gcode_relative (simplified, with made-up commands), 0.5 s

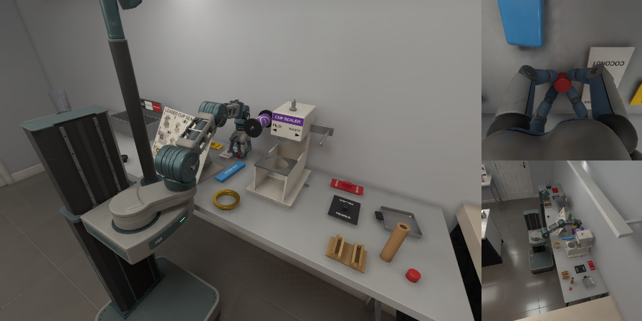R 83 669 22, 0 0 -100, -70 71 0, 28, tips 0 -24 158, 27 0 158, 0 24 158, -21 0 158. Base. Camera 637 -287 647, -43 74 -52, 86 51 2

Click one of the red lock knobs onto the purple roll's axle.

G91 G1 X-0.2 Y-0.1 Z2.6 A0.0 B0.0 C0.0 S8.3
M100 (thumb) 0.0 28.9 -21.3
M100 (index) -40.0 0.0 -36.6
M100 (middle) 0.0 -39.7 -38.2
M100 (ring) 38.5 0.0 -37.3
